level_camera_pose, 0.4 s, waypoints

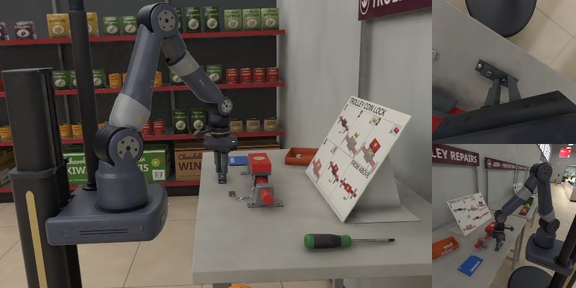R 5 404 1323, 0 100 0, -73 0 68, 18. Base. Camera 432, -1 23 97, 100 4 0
R501601581500600500427500568018 B500500500

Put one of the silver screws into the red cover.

R501601581500600500427500568000
